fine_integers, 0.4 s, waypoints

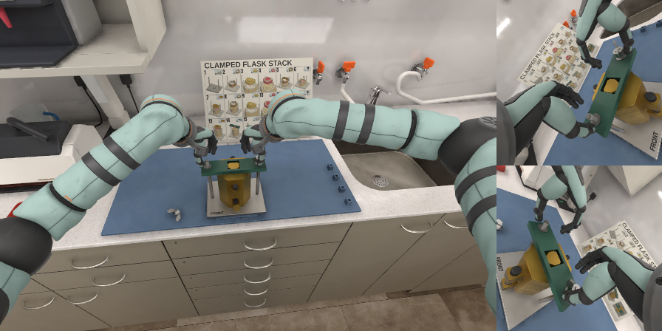R 547 -128 172, 3 1 -100, 92 38 3, 45, tips 13 9 104, 18 67 105, 3 68 105. L 565 -8 172, 3 -2 -100, -83 55 -4, 41, tips 13 -12 104, 18 -65 105, 3 -67 105. Camera 98 -19 581, 70 -15 -69, -20 -98 1
54693,-12757,17175,17408,25968,383,4527,1289,943,10408,1763,6696,10495,312,6765,10504,56467,-837,17175,-14805,27520,-565,4106,1305,-1224,10414,1797,-6484,10483,306,-6696,10495

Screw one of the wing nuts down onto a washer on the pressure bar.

58250,-11302,17111,17403,25949,410,4789,1220,875,10461,1760,6917,10487,316,6946,10495,59267,-1106,17009,-14795,27494,-546,4804,1260,-901,10416,1796,-6949,10521,310,-6970,10494
